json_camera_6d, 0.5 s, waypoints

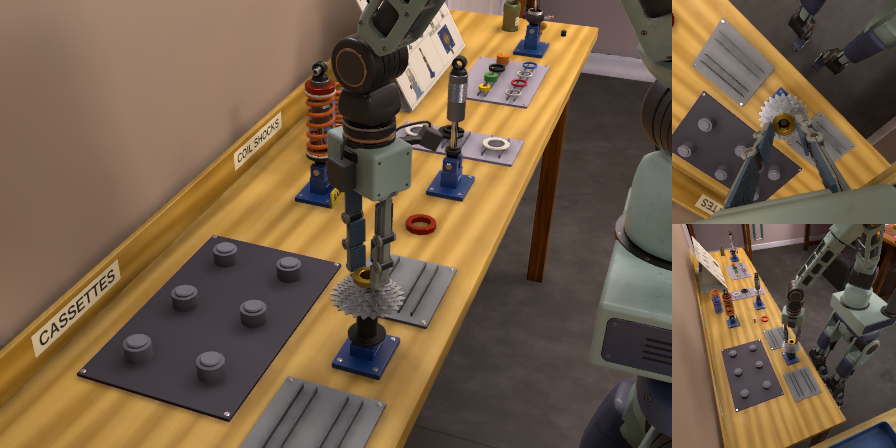R 41 51 1170, 1 85 53, 58 42 -69, 37. Base. Camera 806, 0 -85 -53
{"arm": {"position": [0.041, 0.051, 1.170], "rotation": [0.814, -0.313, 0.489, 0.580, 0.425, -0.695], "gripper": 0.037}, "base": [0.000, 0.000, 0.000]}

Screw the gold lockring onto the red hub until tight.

{"arm": {"position": [0.040, 0.052, 1.171], "rotation": [1.000, 0.004, -0.016, -0.016, 0.531, -0.847], "gripper": 0.032}, "base": [0.000, 0.000, 0.001]}
